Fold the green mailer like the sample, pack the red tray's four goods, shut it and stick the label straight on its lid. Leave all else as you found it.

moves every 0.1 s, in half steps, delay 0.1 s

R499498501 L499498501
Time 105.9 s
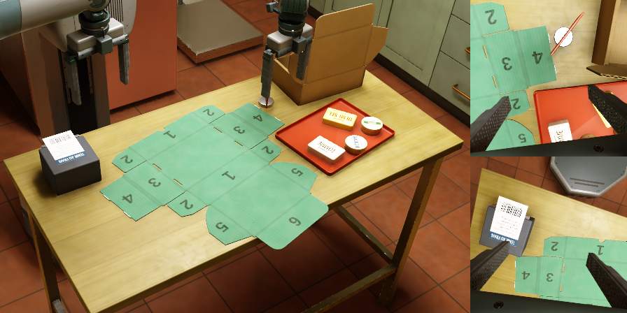C541 R435733575500600500574500568128e356680547 L552751614500600500574500568128e555694699

R499496501 L499496501
R499488501e504492499 L499488501e499492496
R500476503e504478499 L499474501e499480496
R500462503e504464499 L499460501e499464496
R499450504e504456499 L499450501e499456496
R499440501e503448500 L499442501e499448496
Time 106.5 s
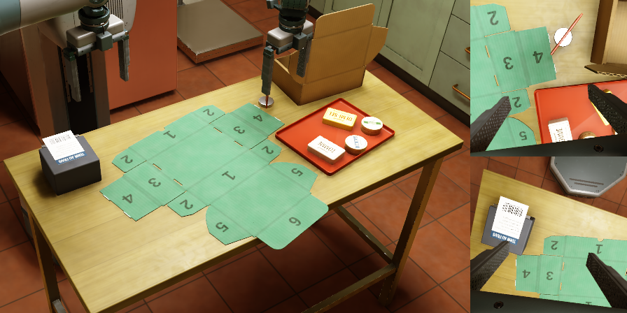C541 R435728575500600500574500568128e356675547 L552746614500600500574500568128e555689699

R499434501e504444501 L499434501e497446494
R499442501e503448500 L500440503e499448496
R499444501e504450499 L500442503e499450496
R499446501e504450499 L500446503e499450496
R499444501e504450499 L499446501e499450496
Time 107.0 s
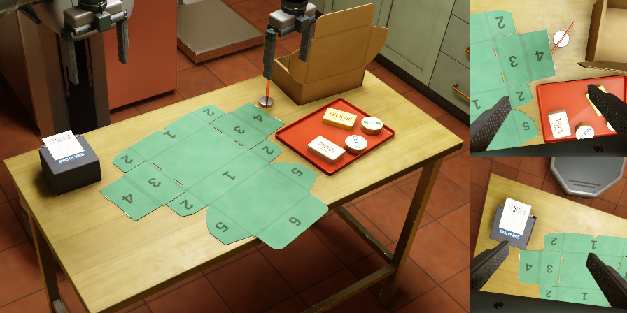C541 R435715575500600500574500568128e356662547 L552733614500600500574500568128e555676698

R497448503e504452499 L497450503e499452496
R499448504e504452499 L497448503e499452496
R500452503e504452499 L499450501e499454496
R500450503e504452499 L499448501e500452494
R499446501e504450499 L499446501e500450494
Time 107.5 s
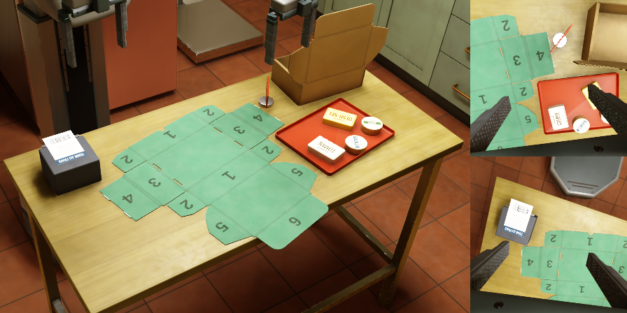C541 R435704576500600500574500568128e356651547 L552722614500600500574500568128e555665698

R499444501e503448500 L499446501e499448496
R499446501e503450500 L500448503e499452496
R499450501e503454500 L499450504e499454496
R499454501e504456499 L499452501e500458494
R500450503e504454499 L499450501e500454494
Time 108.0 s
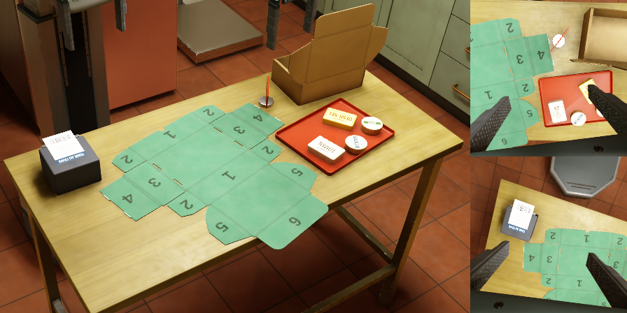C541 R435693575500600500574500568128e356640547 L552710614500600500574500568128e555654699

R499450504e504452499 L499450501e500452494
R499452504e504452499 L497450503e499452496
R497460503e503456497 L497458503e501458496
R499470501e503468497 L499470501e501468496
L500484503
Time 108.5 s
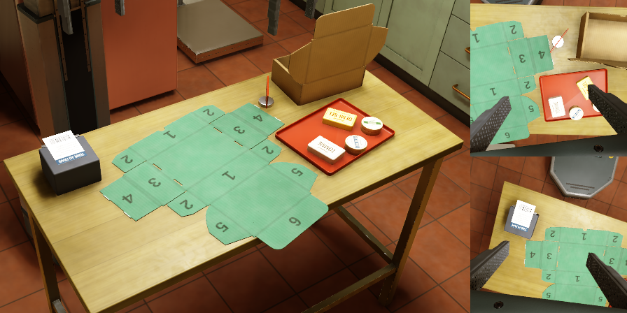C541 R435683576500600500574500568128e356630547 L552700614500600500574500568128e555644699

hold
hold
L499496501
hold
hold
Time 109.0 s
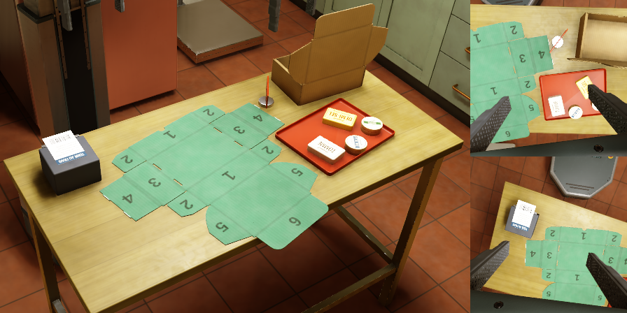C541 R435682575500600500574500568128e356629547 L552699614500600500574500568128e555643699

hold
B504494501
B512483502
B522471504
B529462505
B533456506
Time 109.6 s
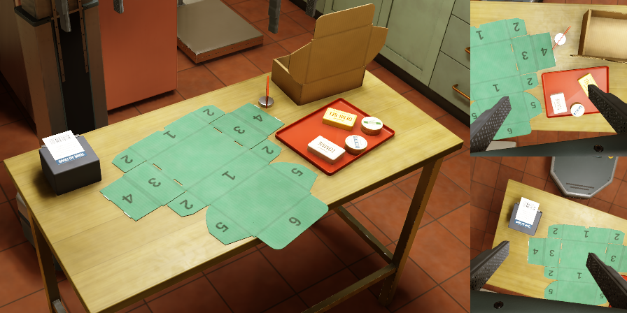C541 R434681567500600499573501568128e355629533 L551699606500600500573501568128e552643686

B534454506
B532456506
B528463506
B521472505
B512484502
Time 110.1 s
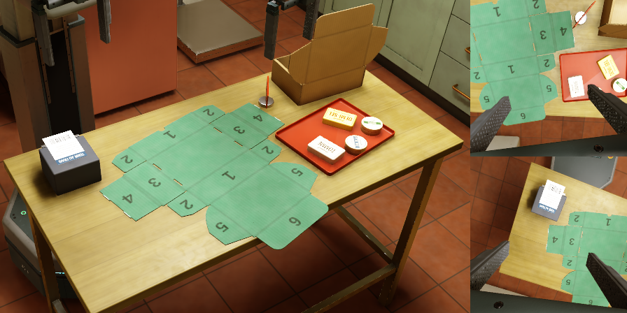C541 R431682537500600500572500570128e354629505 L547699579500600501571499570128e548643664

hold
hold
hold
hold
hold
